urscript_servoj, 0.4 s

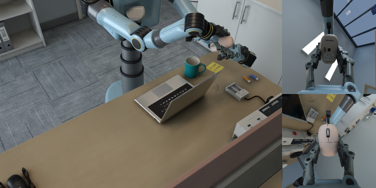R joints 80 -14 56 46 -104 -5, 649 72 346, 7 77 -63, -68 50 54, 54. L joints 59 1 42 131 -92 -39, 641 80 328, -8 -77 63, 68 -50 -53, 49. Torso joints 320. Camera 1274 -764 1022, -60 39 -70, 56 82 -2
servoj([1.3995, -0.2505, 0.9744, 0.7943, -1.8205, -0.0934]) # right
rq_move(122) # right
servoj([1.0316, 0.0249, 0.7251, 2.2784, -1.6124, -0.6813]) # left
rq_move(134) # left
set_torso([0.320])

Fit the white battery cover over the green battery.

servoj([1.3933, -0.2545, 0.9901, 0.7904, -1.8218, -0.4119]) # right
rq_move(130) # right
servoj([1.0404, 0.0250, 0.7088, 2.2759, -1.6187, -1.0167]) # left
rq_move(147) # left
